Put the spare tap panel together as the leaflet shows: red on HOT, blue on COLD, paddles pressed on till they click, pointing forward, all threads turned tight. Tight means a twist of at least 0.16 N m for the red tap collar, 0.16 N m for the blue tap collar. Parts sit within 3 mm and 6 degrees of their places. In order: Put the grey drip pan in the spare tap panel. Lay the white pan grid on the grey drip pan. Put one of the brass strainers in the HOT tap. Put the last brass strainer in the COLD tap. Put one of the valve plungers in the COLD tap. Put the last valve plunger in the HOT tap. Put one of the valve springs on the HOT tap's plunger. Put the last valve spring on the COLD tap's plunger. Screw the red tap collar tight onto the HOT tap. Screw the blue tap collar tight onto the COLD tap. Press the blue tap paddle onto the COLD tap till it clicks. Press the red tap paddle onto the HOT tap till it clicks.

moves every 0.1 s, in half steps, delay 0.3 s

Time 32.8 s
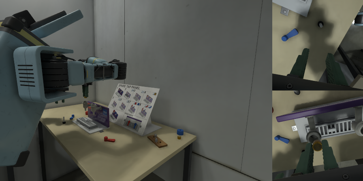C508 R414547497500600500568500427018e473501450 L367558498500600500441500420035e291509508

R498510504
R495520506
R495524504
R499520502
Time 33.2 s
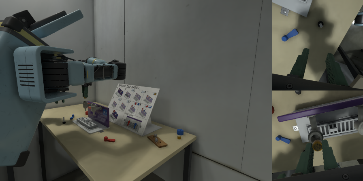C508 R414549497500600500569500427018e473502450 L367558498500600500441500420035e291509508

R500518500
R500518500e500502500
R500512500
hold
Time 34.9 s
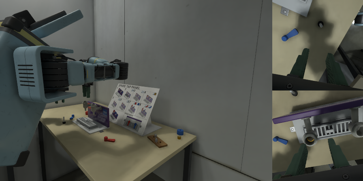C508 R421545492500600501569500427042e482500443 L367558498500600500441500420035e291509508

R607502436498500499500
R609504441
R610508444
R611510447
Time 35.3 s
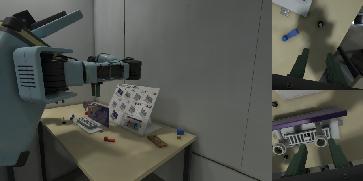C508 R440543478500600501569501427042e495499427 L367558498500600500441500420035e291509508

R611514451
R611516454
R612518456e514500402
R613520459
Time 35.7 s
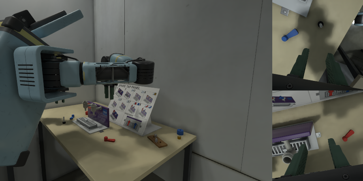C508 R467545464500600500569500427042e508503398 L367558498500600500441500420035e291509508

R614522462
R616526463
R616526467
R615528469
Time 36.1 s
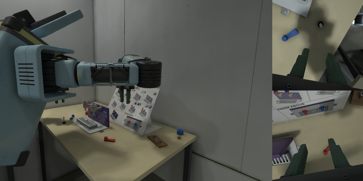C508 R489548455500600500569500427042e510503382 L367558498500600500441500420035e291509508

R614532471
R615536473
R615540478
R614544480
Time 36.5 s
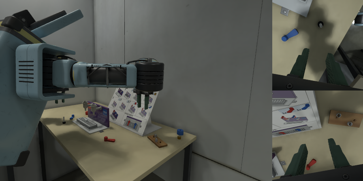C508 R514554446500600500569500427042e510505370 L367558498500600500441500420035e291509508

R609550484
R606558487e503510538
R590564490e502512544
R567564496
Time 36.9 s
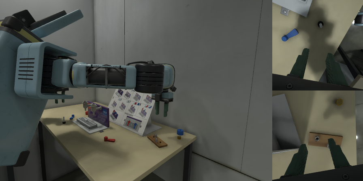C508 R540563439500600500569500427042e510507370 L367558498500600500441500420035e291509508

R540556500
R516538504
R503520504
R501508503
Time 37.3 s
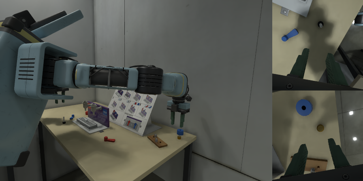C508 R559576436500600499569500427042e510510379 L367558498500600500441500420035e291509508

R499502502502500501500
hold
hold
R504524502
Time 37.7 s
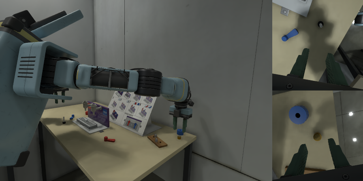C508 R562582436501600500569499427042e510512382 L367558498500600500441500420035e291509508

R506548501
R504548502
R502534501500500500489
R500520500
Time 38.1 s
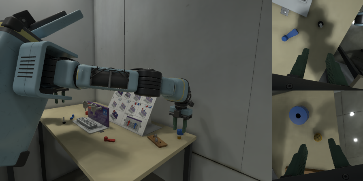C508 R562583436500600500569500427042e510513382 L367558498500600500441500420035e291509508

R500512500
hold
hold
R500500500500500500483
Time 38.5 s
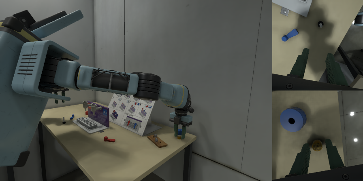C508 R563591436500600500569500427031e509516385 L367558498500600500441500420035e291509508

hold
hold
hold
R500500500500500500495
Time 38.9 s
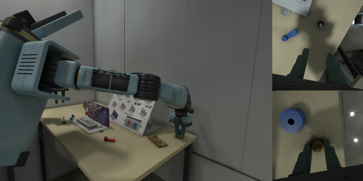C508 R563592436500600500569500427019e509516385 L367558498500600500441500420035e291509508

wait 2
R496472498
R489442499
R470428498
R445428499
R420434502500500500500
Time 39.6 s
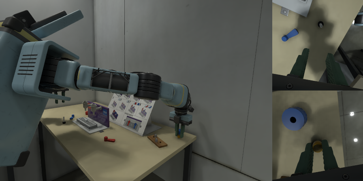C508 R562586436500600500569500427018e510514382 L367558498500600500441500420035e291509508

R402442503
R392450505
R388456508
R386462511499500502500
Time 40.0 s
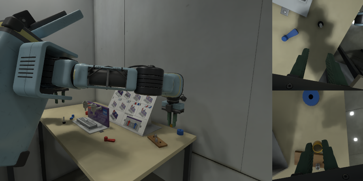C508 R545572437501600500569500427018e509508370 L367558498500600500441500420035e291509508

R387468514
R385470518e504492506
R384474519499502502500e504490518
R385476522
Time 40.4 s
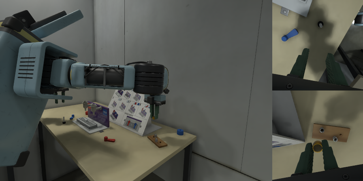C508 R524564439501600500569499427018e509507365 L367558498500600500441500420035e291509508

R386478525
R386478529
R387480532
R390482536
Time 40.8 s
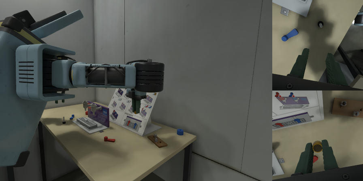C508 R499558444501600500568500427018e509505368 L367558498500600500441500420035e291509508

R390482538e495498594
R391484541e486490605
R394486545
R396486550500502500500
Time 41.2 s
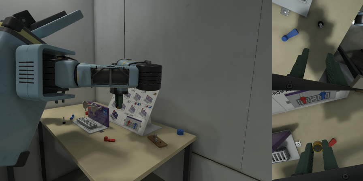C508 R474554453501600500568500427018e510506383 L367558498500600500441500420035e291509508

R398486554
R407490554
R420490551e453490588
R441492541e461486563
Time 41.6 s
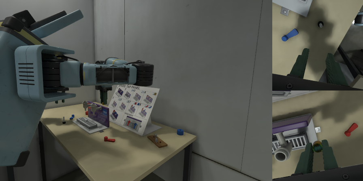C508 R451550464501600500567499426018e506504408 L367558498500600500441500420035e291509508

R462496530e473494540
R483498516
R495500504
hold
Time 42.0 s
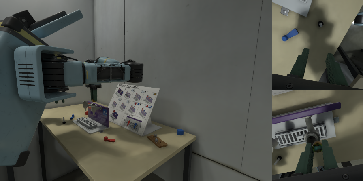C508 R434548475501600500567499426018e494502429 L367558498500600500440500420035e291509508

hold
R501512503499500502500
R503522504
R503522504
R501520503
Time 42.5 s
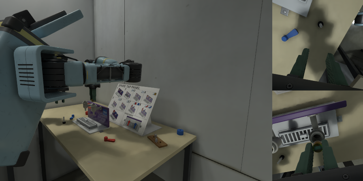C508 R434549475501600500567500426018e494503430 L367558498500600500441500420035e291509508

R500518500
R500514500
R500508500
hold
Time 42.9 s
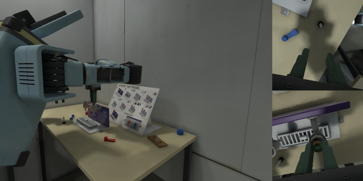C508 R434554476500600500567500426018e494505430 L367558498500600500441500420035e291509508

hold
hold
R500500500500500500511
hold
hold
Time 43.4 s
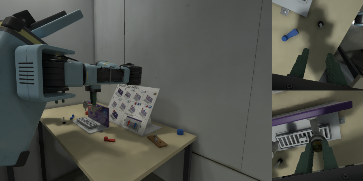C508 R434555476500600500567500426018e494506430 L367558498500600500441500420035e291509508

hold
R499494502
R499482506
R498478526500500500506
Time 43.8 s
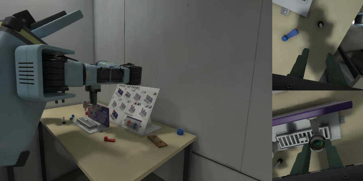C508 R434555476500600500567500426029e494506430 L367558498500600500441500420035e291509508

R496484552
R493496580
R492506604
R492516613e440498559
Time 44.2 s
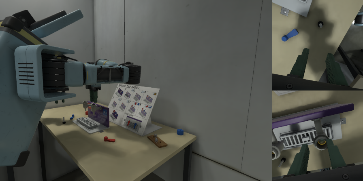C508 R434552480500600500567500426035e493505431 L367558498500600500441500420035e291509508

R491524614
R490534612
R491548605
R492560590
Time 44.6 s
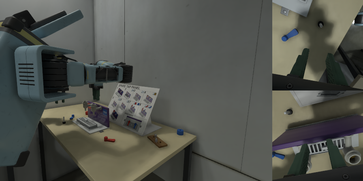C508 R433554502500600499567499426035e482504443 L367558498500600500441500420035e291509508

R494568564
R498562539
R500546518
R499526506
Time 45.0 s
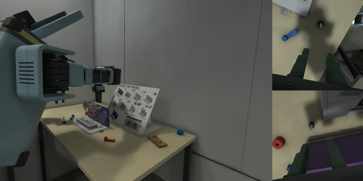C508 R431565523500600499567499426035e466509454 L367558498500600500441500420035e291509508

R499510502
hold
hold
R501528498e501506498
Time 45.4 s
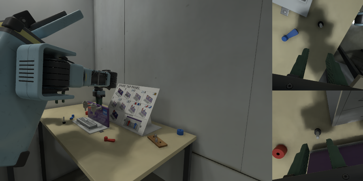C508 R431573527501600500567499426035e460514456 L367558498500600500440500420035e291509508

R502554496
R501558498
R500544500500500500484
R500526500
R500514500
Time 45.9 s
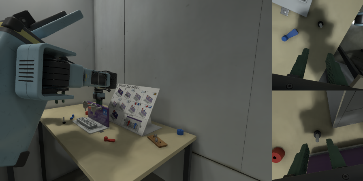C508 R431581526501600500567499426035e459518456 L367558498500600500441500420035e291509508

hold
hold
R500500500502500501481
hold
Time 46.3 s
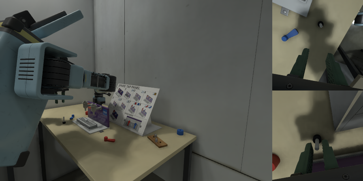C508 R431586526501600500567499426019e458520456 L367558498500600500441500420035e291509508

R502500501500500500500
hold
R500500500
hold
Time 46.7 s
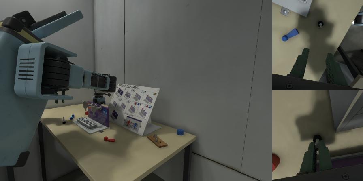C508 R431586526500600500567500426006e459520456 L367558498500600500441500420035e291509508

hold
R501468498 L506510496500472500500
R500434496 L514520494500442500500
R502406487e524450497 L519526489502426501500
R502394474e534442490 L519530489502420501500
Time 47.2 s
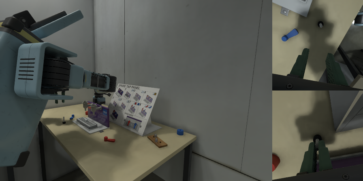C508 R431586526501600500567500426006e459520456 L367558498500600500441500420035e291509508

R504390457e546444481 L522530489501418498500
R505400437498500499500e552452473 L522530489501416498500
R508412419e558458465 L521528490500416500500
R509426403e563468456 L520528492502420501500
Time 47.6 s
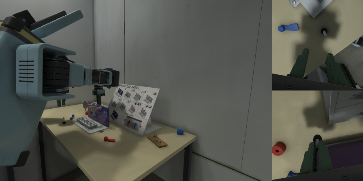C508 R432564522500600501567500426006e467507453 L372564496500600500496500400035e296514509

R508444392e564478450 L515522492502434501500
R509460386e561486446 L511516492500452500500
R509478386e559494442 L506508496501476498500
R507490394e547494448 L502500501501492498500
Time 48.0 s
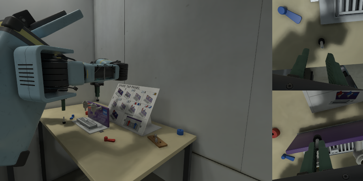C508 R432547507501600501567500426006e478501446 L376570494500600500549500413035e300517509

R505504420
R502512447 L500500500
R501510476
R501504494
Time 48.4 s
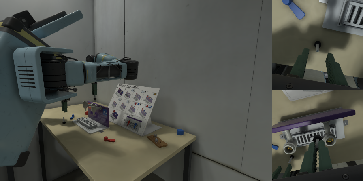C508 R434541483501600501567500426006e491499434 L377572493501600500567500426035e301519509

hold
hold
R498506499 L495520493
R496512498 L491538486
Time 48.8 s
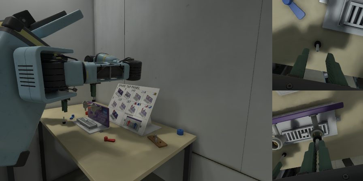C508 R434542476500600500567500426006e494500430 L377572493501600500567500426035e301519509

R496516500 L494544490
R499518502 L499540497
R500520500 L498536499
R500522500 L500526500500502500485
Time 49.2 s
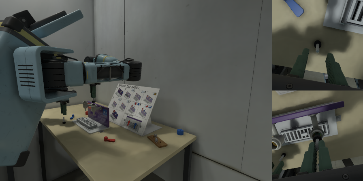C508 R434544476500600500567500426006e493500430 L376577491501600500567500426035e300521508

R500522500 L500518500
R500520500 L500510500
R500512500 L500504500
hold
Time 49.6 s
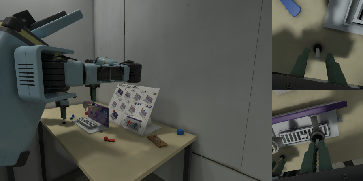C508 R434549476500600500567500426006e494503430 L376584491500600500567500425020e300526507

hold
L500500500500498500480
hold
hold
hold
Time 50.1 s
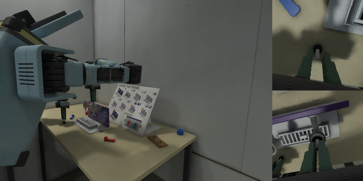C508 R434551476501600500567500426006e494504430 L376585491500600500567500426020e300526507

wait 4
R500500500500500500516
hold
hold
hold
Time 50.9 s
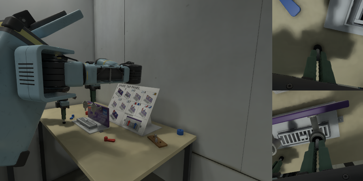C508 R434551476501600500567500426009e494504430 L376585491500600500567500426006e300526507

R501488498 L500482500e503484504
R501464498 L502452501e504468509
R512456495500504500500 L508420502
R527466487500510500500 L514396503
